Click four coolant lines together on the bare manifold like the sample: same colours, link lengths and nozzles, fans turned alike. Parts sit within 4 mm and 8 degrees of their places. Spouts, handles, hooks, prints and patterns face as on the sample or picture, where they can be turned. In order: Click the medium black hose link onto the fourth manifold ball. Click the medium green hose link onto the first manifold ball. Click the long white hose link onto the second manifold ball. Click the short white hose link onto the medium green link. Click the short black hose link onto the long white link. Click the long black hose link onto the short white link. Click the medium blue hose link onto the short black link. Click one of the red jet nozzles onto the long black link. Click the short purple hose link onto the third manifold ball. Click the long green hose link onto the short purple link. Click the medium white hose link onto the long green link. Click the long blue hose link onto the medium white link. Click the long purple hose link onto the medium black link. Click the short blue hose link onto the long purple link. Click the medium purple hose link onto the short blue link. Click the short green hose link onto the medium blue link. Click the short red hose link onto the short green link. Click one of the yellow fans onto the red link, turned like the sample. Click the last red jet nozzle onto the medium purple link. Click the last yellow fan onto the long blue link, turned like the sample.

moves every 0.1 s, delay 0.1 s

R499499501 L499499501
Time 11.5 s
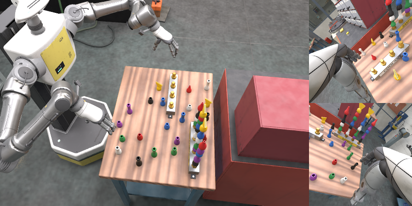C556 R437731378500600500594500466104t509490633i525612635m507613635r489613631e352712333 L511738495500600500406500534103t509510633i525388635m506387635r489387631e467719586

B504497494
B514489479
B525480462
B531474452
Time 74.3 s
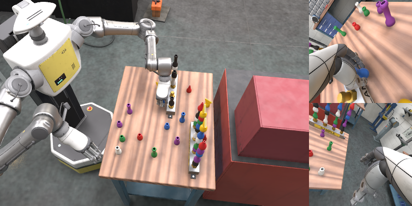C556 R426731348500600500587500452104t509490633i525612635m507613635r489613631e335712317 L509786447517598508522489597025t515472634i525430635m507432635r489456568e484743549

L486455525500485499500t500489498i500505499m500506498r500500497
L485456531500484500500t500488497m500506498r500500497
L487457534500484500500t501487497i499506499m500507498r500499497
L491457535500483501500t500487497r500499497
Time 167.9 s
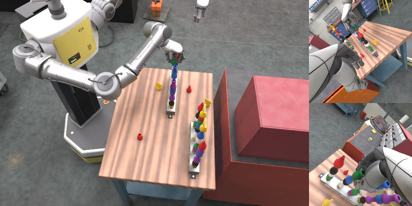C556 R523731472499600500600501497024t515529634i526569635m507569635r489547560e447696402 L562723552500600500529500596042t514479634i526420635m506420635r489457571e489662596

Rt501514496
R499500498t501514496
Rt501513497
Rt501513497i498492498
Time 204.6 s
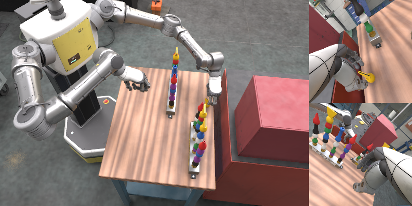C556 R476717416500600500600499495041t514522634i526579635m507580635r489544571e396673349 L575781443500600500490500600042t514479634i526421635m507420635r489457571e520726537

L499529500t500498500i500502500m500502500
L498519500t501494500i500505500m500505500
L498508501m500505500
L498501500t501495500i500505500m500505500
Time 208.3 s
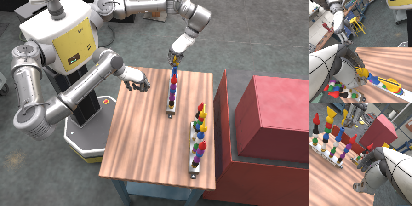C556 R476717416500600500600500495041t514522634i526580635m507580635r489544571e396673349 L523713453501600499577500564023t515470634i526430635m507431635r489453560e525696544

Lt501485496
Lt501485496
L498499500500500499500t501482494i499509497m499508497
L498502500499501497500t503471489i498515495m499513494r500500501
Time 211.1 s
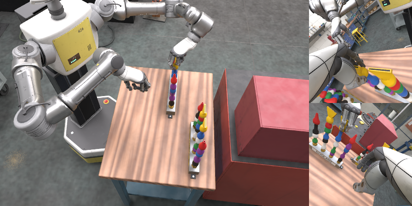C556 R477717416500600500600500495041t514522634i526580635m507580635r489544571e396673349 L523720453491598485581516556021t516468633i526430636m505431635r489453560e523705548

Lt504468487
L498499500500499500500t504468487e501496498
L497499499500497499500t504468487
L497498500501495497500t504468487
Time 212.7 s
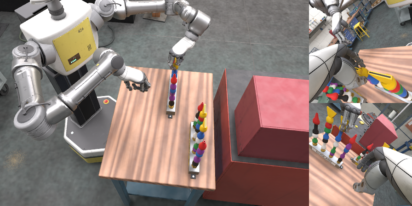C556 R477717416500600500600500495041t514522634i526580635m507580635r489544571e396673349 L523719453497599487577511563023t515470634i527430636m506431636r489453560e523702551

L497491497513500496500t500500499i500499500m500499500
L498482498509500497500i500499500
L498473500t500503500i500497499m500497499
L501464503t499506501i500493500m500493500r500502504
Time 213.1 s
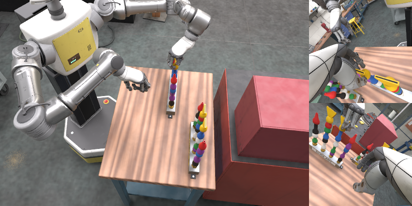C556 R477717416500600500600500495041t514522634i526580635m507580635r489544571e396673349 L523715453500600500577500564025t515470633i527429636m506429636r489453560e525697545

L506460507t499508501i499492500m501491500r500501506
L518466516r500501507
L527476524501500500500t500501500i499499500m501499500r500501506
L531487526t500503500i500498500m500497500r500501505
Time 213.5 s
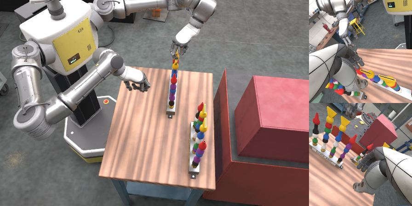C556 R476717416501600500600499495041t514522634i526579635m507580635r489544571e396673350 L528700458500600499577500564041t514478634i526421636m507421636r489455567e525690543

L528494524t499506500i500494500m500494500r500501504
L521498519t498509500i500491500m500490500r500501502
L513499513
Li500496500
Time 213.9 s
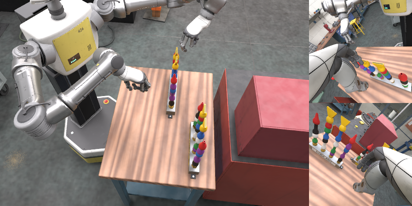C556 R477717416500600500600500495041t514522634i526580635m507580635r489544571e396673349 L539698467500600500577500564054t513484634i526414636m507414636r489456571e524688546

L500499501
Lt500501500
hold
L496499499499500500500t501496500i500503500m500503500
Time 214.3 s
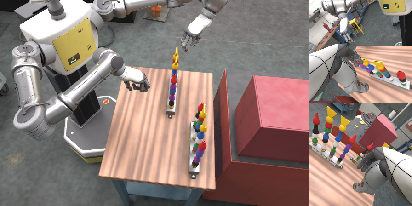C556 R477717416500600500600500495041t514522634i526580635m507580635r489544571e396673349 L541698467500600500577500564059t513487634i526412636m507411636r489457571e524688547

L490499494498500501500t501495500i500505500m500505500
L483500488497500503500t501495500m500505500e500503498
L477501483496500504500t501496500i500505500m500506500
L475502481495499504500t501496500i500504500m500505500
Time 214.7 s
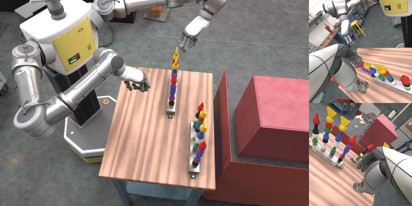C556 R477717416500600500600500495041t514522634i526580635m507580635r489544571e396673349 L536698464497600497577504564050t513482634i526416636m507416636r489457571e524688547

L474504480495499504500t500499500i500501500m500501500
L476508482495500504500t501490499i499506499m500505499r500500499
L482512487t500499500i500501500m500501500r500500501
L488516491t500497499i500503499m500503499r499500500
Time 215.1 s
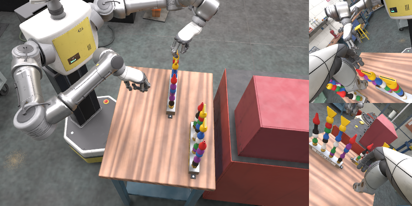C556 R477717416500600500600500495041t514522634i526580635m507580635r489544571e396673349 L526701456492599491576512564039t514476634i525421635m507421635r489457571e524692546

L492520495t499503500i500498500m500499500r500500501
L494523497i500499500
L496525498t500502501
L496524498
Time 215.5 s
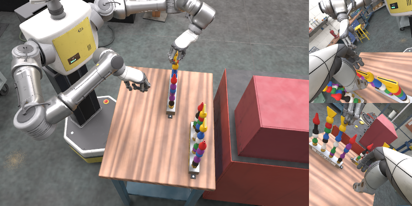C556 R477717416500600500600500495041t514522634i526580635m507580635r489544571e396673349 L524710454492599491576512564040t514477633i526421635m507421635r489457572e524697547

L497520498
L497515498t500498500i500502500m500502500e500505499
L497509499t501495500i500505500m500505500
L498503499t501495500
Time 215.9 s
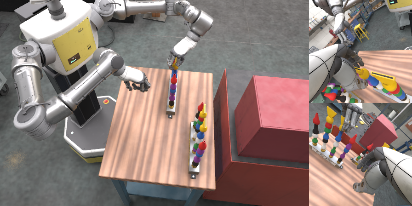C556 R477717416500600500600500495041t514522634i526580635m507580635r489544571e396673349 L523719453492599491576512563040t514477634i526421635m507422635r489457572e523701548

L498500500t501495500i500505500m500505500
Lt501496500i500505500m500505500
Lt501496500i500505500m500505500
Lt501496500i500505500m500505500
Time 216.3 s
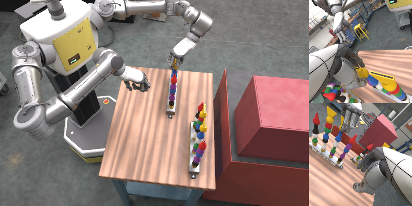C556 R477717416500600500600500495041t514522634i526580635m507580635r489544571e396673350 L523719453492599490576512563027t515472634i526428635m507428635r489457572e523702549

Lt500501500i500501500m500505500
Lt501491498i499504499m500503499r500500499
Lt502478493i498510497m500508496r500500497
Lt503473491i498511496m500509495
Lt502474492i498513496m499511495r500500497
L498499500501500499500t502473491i498514496m499513495r500500497
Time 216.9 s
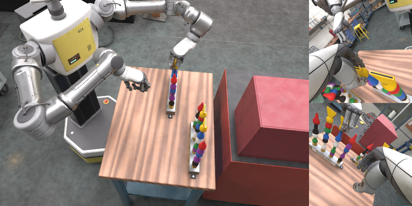C556 R477717416500600500600500495041t514522634i526580635m507580635r489544571e396673350 L523719453492599490576512563023t515469634i525430635m507431635r489457569e523702549

L497498499504500496500t503470489i498516495m499514494r500500497
L496498497507499494500t503467487i498518494m500516493r500500497
L496499497508499492500t503466486r500500497
L496499498508500492500t503466486r500499497
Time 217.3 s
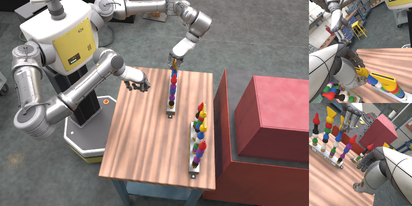C556 R477717416500600500600500495041t514522634i526580635m507580635r489544571e396673350 L523719453496600496577506564022t515469634i526431635m506432635r490457566e524700547

L497499498507500494500t504465486i497516495m499514494r500499497
L498499499505499496500t504465486
L498499500t504465486r500499498
Lt504465486
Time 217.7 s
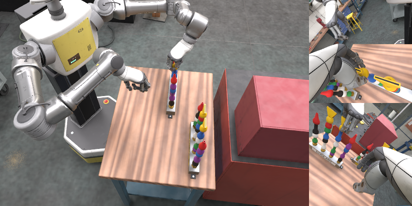C556 R477717416500600500600500495041t514522634i526580635m507580635r489544571e396673350 L523719453504600505576493564022t515470634i526431635m507432634r489456562e525697543

L498499500500500499500t504465485r500499499
Lt504465485r499498499
Lt504465485
L498497500t504465486i497516494
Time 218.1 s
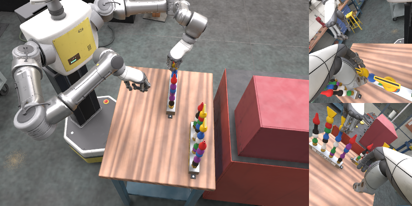C556 R477717416500600500600500495041t514522634i526580635m507580635r489544571e396673350 L523719453505600505576492565022t515470634i526431635m507432634r489454561e525697543

Lt502476492i498511496m499510496
L498499500t500494498i500503499m500502499r500501500
L498499500499500500500t500501500i500499500m500499500
L499497501496500503500
L500492501495500505500i500499500m500499500
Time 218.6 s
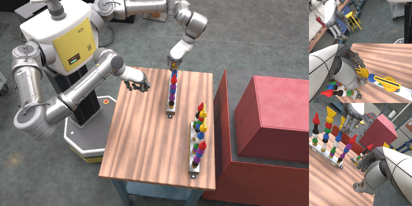C556 R477717416500600500600500495041t514522634i526579635m507580635r489544571e396673350 L523719452505600505576493564024t515472634i526431635m507431634r489454560e525697543

L500483501496500504500t500499500i500499500m500499500
L499474501t500502499i500496500m500496500
L500464502t499506499i500493500m500492500r501501505
L505459505t499507500i500492500m500491500r501501506
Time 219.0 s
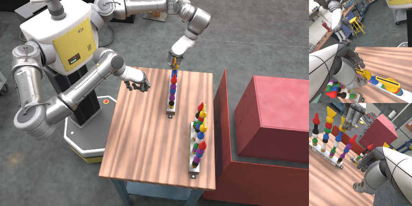C556 R477717416500600500600500495041t514522634i526580635m507580635r489544571e396673350 L523713453500600499576500565026t515472634i526429635m507429635r489454560e525696544

L517465516m500493500r500501506
L527476525t500501500i499498500m500497500r500501506
L531486528t500503500i499496500m500496500r500501505
L528493525t499506500i500493500m500494500r500501504
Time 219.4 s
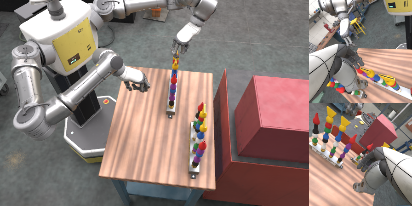C556 R476717416501600500600499495041t514522634i526579635m507580635r489544571e396673349 L530699458500600499576500565042t514478634i526421635m507419635r489456567e525689544

L521498519t499509500i500491500m500492500e500495503
L513499512e499496503
L505499505
hold
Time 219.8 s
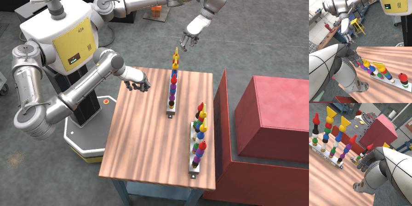C556 R477717416500600500600500495041t514522634i526580635m507580635r489544571e396673349 L540698467500600499576501565057t513486634i526413635m507412635r489457571e524687548

hold
hold
hold
hold
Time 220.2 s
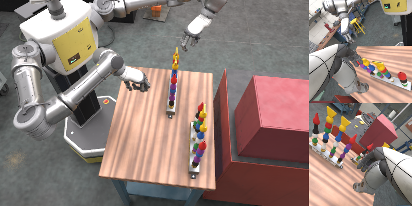C556 R477717416500600500600500495041t514522634i526580635m507580635r489544571e396673349 L540698467500600500576500565059t512487634i526412635m507411635r489457571e524687548

hold
hold
hold
hold
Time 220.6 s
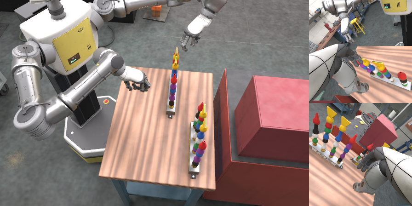C556 R477717416500600500600500495041t514522634i526580635m507580635r489544571e396673349 L540698467500600500576500565059t512487634i526412635m507411635r489457571e524687548

done
